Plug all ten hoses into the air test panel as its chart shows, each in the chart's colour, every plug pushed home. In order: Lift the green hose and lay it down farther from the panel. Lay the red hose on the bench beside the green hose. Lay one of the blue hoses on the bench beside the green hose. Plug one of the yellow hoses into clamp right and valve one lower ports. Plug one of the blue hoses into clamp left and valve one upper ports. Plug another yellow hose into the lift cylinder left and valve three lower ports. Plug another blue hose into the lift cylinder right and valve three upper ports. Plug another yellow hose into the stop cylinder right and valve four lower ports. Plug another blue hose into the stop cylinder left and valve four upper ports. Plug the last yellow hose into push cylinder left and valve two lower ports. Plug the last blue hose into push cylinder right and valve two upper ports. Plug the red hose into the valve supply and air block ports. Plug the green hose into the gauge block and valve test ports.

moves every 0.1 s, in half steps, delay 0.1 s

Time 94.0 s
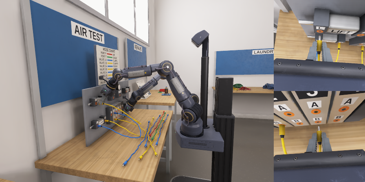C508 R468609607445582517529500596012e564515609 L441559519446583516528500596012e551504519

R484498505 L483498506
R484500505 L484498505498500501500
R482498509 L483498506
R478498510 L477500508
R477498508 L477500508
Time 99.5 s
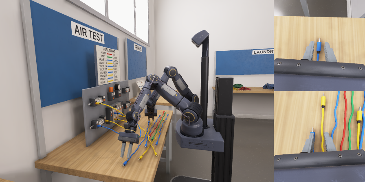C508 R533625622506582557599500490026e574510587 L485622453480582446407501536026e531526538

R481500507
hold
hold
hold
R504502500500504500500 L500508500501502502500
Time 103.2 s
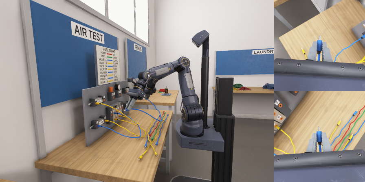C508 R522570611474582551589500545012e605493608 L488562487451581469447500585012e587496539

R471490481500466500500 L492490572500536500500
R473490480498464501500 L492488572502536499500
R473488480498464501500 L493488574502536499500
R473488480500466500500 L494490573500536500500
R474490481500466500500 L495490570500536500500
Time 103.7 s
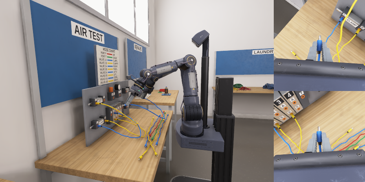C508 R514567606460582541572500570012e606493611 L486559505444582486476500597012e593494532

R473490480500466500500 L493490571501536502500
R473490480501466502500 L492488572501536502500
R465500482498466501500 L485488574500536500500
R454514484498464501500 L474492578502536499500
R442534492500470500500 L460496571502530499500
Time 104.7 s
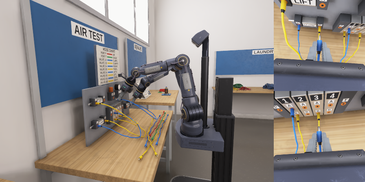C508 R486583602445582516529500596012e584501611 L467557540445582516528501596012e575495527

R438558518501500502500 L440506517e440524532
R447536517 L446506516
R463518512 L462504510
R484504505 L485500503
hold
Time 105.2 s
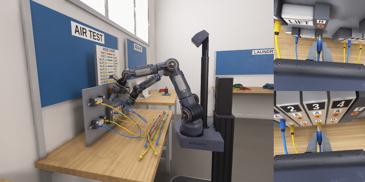C508 R472595606445582516528500596012e572509610 L453559545445582516528501596012e563500532

hold
L503498501
hold
hold
hold
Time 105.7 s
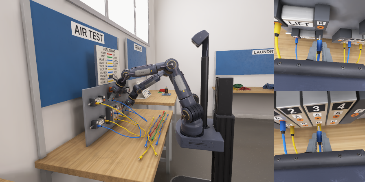C508 R471595606445582516529500596012e572509610 L453559545445582516528500596012e563500532

L503498501
hold
hold
hold
R492500503499500498500 L492500503
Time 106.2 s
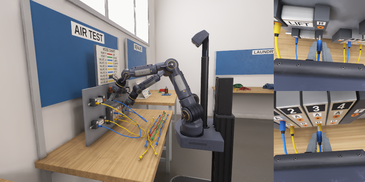C508 R472595606445582516529500596012e572509610 L453559545445582516528501596012e563500533

R483500504 L483500506502500499500
R480500506 L481500507
R482498505 L483498506
R484498505 L484498505
R484498505 L484498505
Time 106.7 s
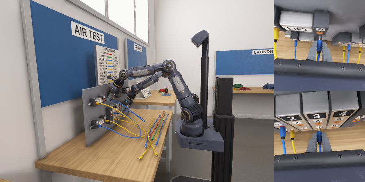C508 R467595608446582516529500596012e568511611 L448559546445582516528500596012e559502534

R483496506 L484498505
R482498505 L481498507
R478498507 L477498508
R477498508 L477500508
R477498508 L477500508
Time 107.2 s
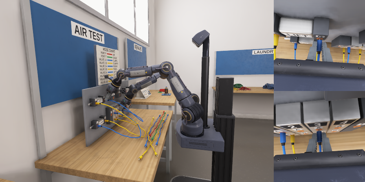C508 R464595609447583516529500596012e565515612 L445559547446583516528500596012e554505535

hold
R494498502 L492498503
R500498500 L498500501
R504498500 L503498501
R504498500 L503498501
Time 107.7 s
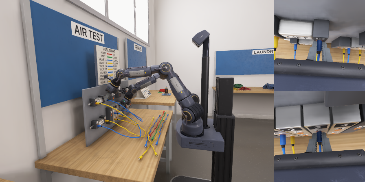C508 R462595609446583516529500596012e565515612 L444559547446583516528500596012e554506535

R504498500 L503498501
hold
hold
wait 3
R504498500500500500514 L503498501500500500514
hold
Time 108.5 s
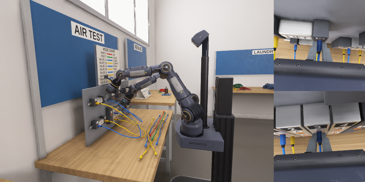C508 R462595609445582516529500596012e565514612 L444559547445582517528500596012e555505535

hold
hold
R503496498 L504496500
R516478495 L517480496
R535454492 L534456490
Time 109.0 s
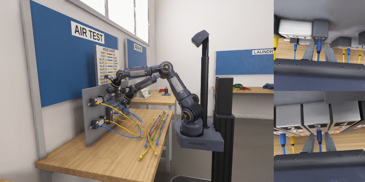C508 R463594609446582516529500596026e566514612 L444559547445582516528500596026e555505535

R559438495500506500500 L554452477500490500500e552474495
R575440502500514500500 L566470462498480501500e564474504
R585448510500522500500 L572490456498472501500
R591454515501526497500 L575504450500466500500
R589460517501528497500 L574512448500464500500
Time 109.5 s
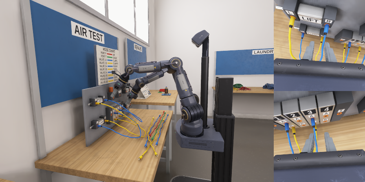C508 R481580609447582522540500592026e581503611 L460551538443582507513500599026e570498533

R585466517500528500500 L571516447500462500500
R580472520500528500500 L567520450499462498500e554504539
R572478523502528499500 L563522450499462498500
R565484523502528499500 L558526453500462500500
R561490525500528500500 L557532452500462500500
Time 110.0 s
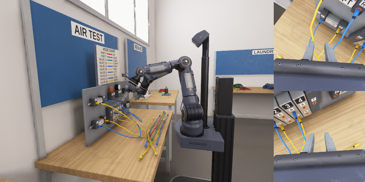C508 R502572614455582535562500579026e598495611 L478557524444582488478499597026e587497539

R555496526500528500500 L553536454499464498500
R549502528502528499500 L549538454499464498500
R543508530502528499500 L546542454497462499500
R539510527500528500500 L546544456498462501500
R537512528500528500500 L542544459500464500500
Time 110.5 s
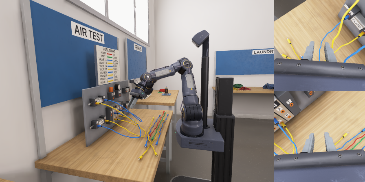C508 R516572621466582546580500560026e605493612 L491568512452582468445500584026e592502552

R537514528500528500500 L544546457500464500500
R537514528500528500500 L544546457500464500500
R537512528500526500500 L544544457500464500500
R538514530500526500500 L544546457499462498500
R537514528502528499500 L543546460500464500500
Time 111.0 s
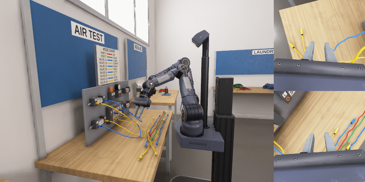C508 R526576629478582553593501537026e607493613 L503580500465582454420500560026e589510563

R537514528502528499500 L545546459502464499500
R539512527500526500500 L545544459502464499500
R539512527500526500500 L543544460500464500500
R537514528500528500500 L546546461500464500500
R536514527500528500500 L545546459500464500500e450536518
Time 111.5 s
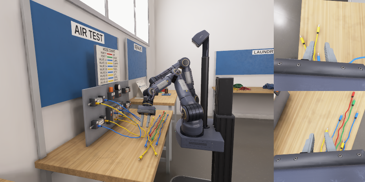C508 R536580637493582557599500512026e607493613 L514593489483582445404500529026e579518571

R538512526500528500500 L543544460500464500500
R538512526500526500500 L544544462500464500500
R538516526500526500500 L547546463500464500500
R534536523500524500500 L541546467500468500500
R529560519502520499500 L532546472500474500500
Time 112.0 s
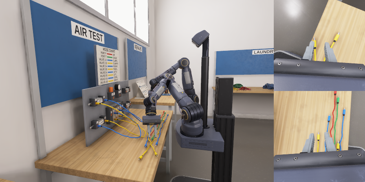C508 R546585644507582556599501487026e607493614 L526606478503582443400500495026e565527573

R516576511502512499500 L520538483500484500500
R507586503 L510528494
R502590499 L504522500
R502590499498500501500 L502522499500500500500
R500590500 L502524499
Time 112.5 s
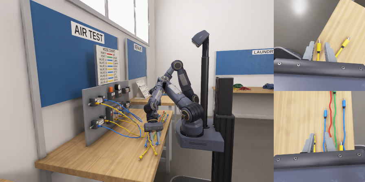C508 R548608647513582557598500479026e591498607 L529615475508582443401500485026e555531571

R496588500 L500524500
R479562504 L500526500
R463534509 L502530499
R468516509 L503522501
L503508501
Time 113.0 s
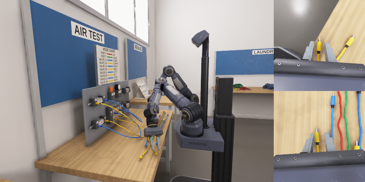C508 R543625648512582556598500479026e573508601 L529623475509582443401500485026e551534570

hold
hold
hold
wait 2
R501496497 L499500498
hold
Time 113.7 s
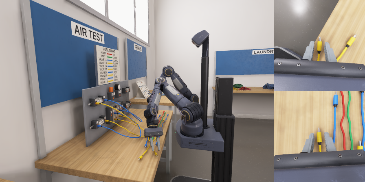C508 R542625648512582556598500479026e571509602 L529624475509582443401500485026e550534570

hold
L502498499
hold
R501502502 L502504499
R501508502 L502514499
R501514502 L502522499
R500516500 L503522501
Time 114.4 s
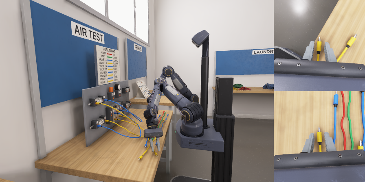C508 R542626648512582556598500479026e571510601 L529625475509582443401500485026e549535569

R502514499 L503516501501500502500
L502508499
hold
hold
R502500499500502500474 L501498502500500500474
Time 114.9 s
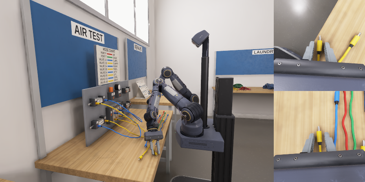C508 R542629648512582556598500479026e569512600 L529629475508582443401500485026e547536568

hold
R501500502500500500500
hold
hold
R502498499
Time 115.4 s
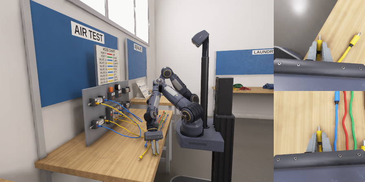C508 R542629648513582556598500478012e568512601 L529629475508582443401500485012e547536568

R502496499 L502498499
R504478500500494500500 L502478499500510500500
R507454500500486500500e543464515 L502452499500520500500
R522434498501480502500e570448519 L500434504500528500500
R537426495500478500500 L499428513500534500500
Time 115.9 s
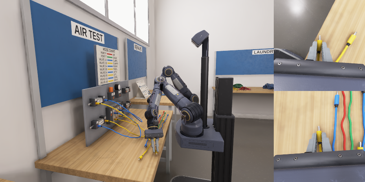C508 R542624648510582556599500483012e573508602 L529624475504582443400500493012e551530568

R529416498500478500500 L496418527498530501500
R510408505500482500500 L491410541498526501500
R498408511502484499500 L489406550499522498500
R491406513502484499500 L487404554499520498500e605504530
R488410515502484499500 L487410558500522500500e599508522
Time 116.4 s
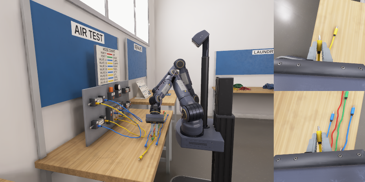C508 R547601649498582557600500503012e600495612 L527601484488582444402500520012e578520572

R487412518500480500500 L486414566500526500500e597504511
R485420517500478500500 L484422575500530500500
R485432517500476500500 L484434582500532500500
R483446518503474501500 L479446590500534500500
R484460520503472501500 L480460591500536500500
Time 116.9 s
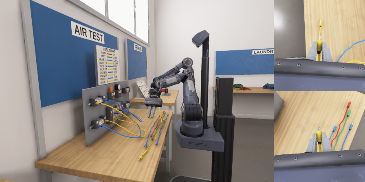C508 R543579654488582555598500522012e619494625 L523579503474582449410500544012e604520573

R481470519500472500500 L481472596500538500500e553508494
R481480519500472500500 L481482596500538500500e540522507
R483488518500472500500 L481488596500538500500e529534519
R483490518501472502500 L481490596503536501500e520544528
R483490518501472502500 L482490597503538501500e513550532
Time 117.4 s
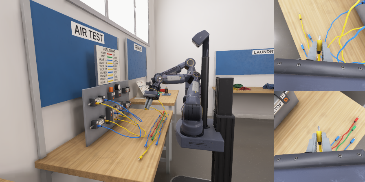C508 R538572659474582551588499547012e626495631 L518572529459582460431501572012e617525574

R485490517500472500500 L482492595502538499500e507548529
R485490517500472500500 L481492593502536499500e506536520
R485490517500472500500 L482492595502538499500e504524514
R485490517500474500500 L482490595501538502500e505510504
R484490515500472500500 L483490596501538502500e504494495
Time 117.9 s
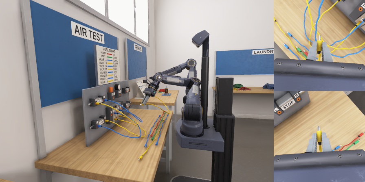C508 R534570665461582542573500569012e630496634 L513570556448582477460501592012e620537581

R484490515500472500500 L483492596502538499500e499484491
R485490514500472500500 L485490595502538499500
R486490516500472500500 L484492593503536501500
R485492517500472500500 L483492596501536502500
R479498516500472500500 L479500597500538500500
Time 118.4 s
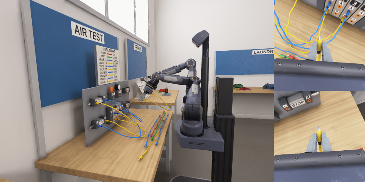C508 R529568670451582530552500585012e630496634 L509568584443582497494500600012e619533579

R473506517500472500500 L472512594502536499500
R462522519501476502500 L463534583503530501500
R455540519501482502500 L456554569501524502500
R450556518500488500500 L450572551500516500500
R449562516500494500500 L447584532502508499500e444532527
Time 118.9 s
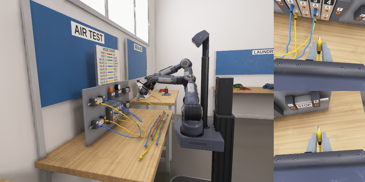C508 R520573676446582518532500595012e616495631 L500575608444582514525501597012e609531581

R449566514 L445590518e445540528
R448568512501498502500 L445592511e442542525
R447564510 L444586510501500502500e442542521
R445562511 L444582510e438546518
R445548511 L445564511
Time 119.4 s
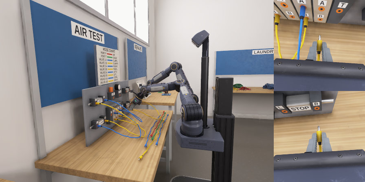C508 R505592681445582516528500596012e594502635 L485598616445582516528500596012e593541588

R448530512 L447540510
R468510506 L467516507
R490500499
hold
L502496496
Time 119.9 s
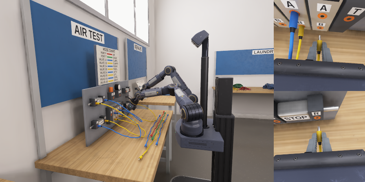C508 R495600684445582516528500596012e583509639 L474609619445582516528500596012e582548589

R501498497
hold
hold
L501498494
R500498496
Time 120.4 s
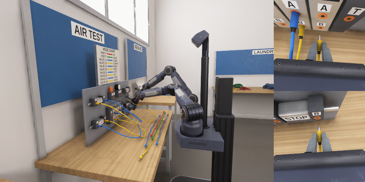C508 R495599684445582516528500596012e583509638 L475609618445582516528500596012e582548589

L501498497
hold
hold
R503496498
hold
R497498499500500496500 L497498499499500498500
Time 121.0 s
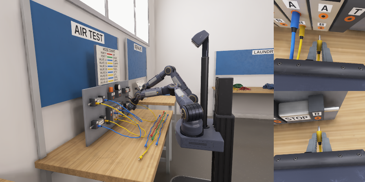C508 R495599684445582516528500596012e583509638 L474609618445582516528500596012e582547589

R487498501499500491500 L488498503498500494500
R479498501499500491500 L482498505497500492500
R481496503 L481498503
R483496504 L483498504
R485498503 L484498505
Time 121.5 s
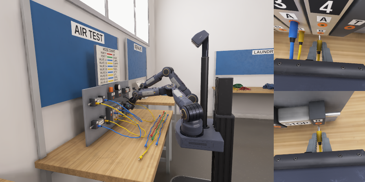C508 R490599685449585515528500596012e578511637 L470608620448584515528501596012e576549589

R482498502 L483498504
R483498504 L482500502
R481496503 L478498502
R475498506 L474500505
R477498505 L474500505
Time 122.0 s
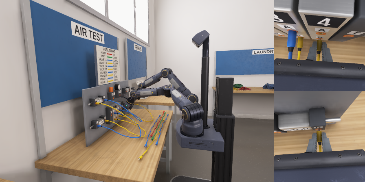C508 R487599686450585515528500596012e574514637 L467608621449585514528501596012e571550588

R477498505 L474500505
R483498504 L485498503e498508501
R497498499 L494498499e510504505
R503498498 L499498498e515500505
R505496497 L501498497e509500503
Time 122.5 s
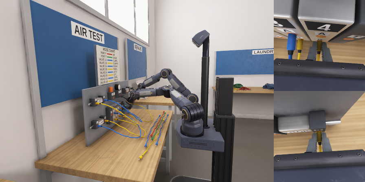C508 R485599686449585515528500596012e573515638 L466609621449585515528500596012e569551588

L501498497
hold
L501498497501500502500
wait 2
R505496497500500500514 L501498497501500502514
hold
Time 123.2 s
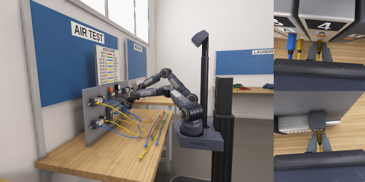C508 R485599686449585515528500596012e574514638 L466609621448584515529500596012e571551588

R505496497
hold
hold
hold
Le494492494
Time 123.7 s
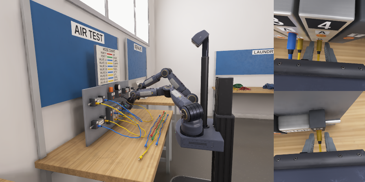C508 R486599686449585515528500596026e574514638 L466609621448584515529500596026e571551588

Le486470485
Le480456477
Le478454474
Le477462475
Le475464473
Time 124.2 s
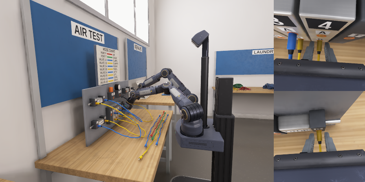C508 R486599686449585515528500596026e574514638 L466609621448584515529500596026e568542584

Le472468471
R501498497 Le472472471
Le471474469
Le470478472
Le470482472
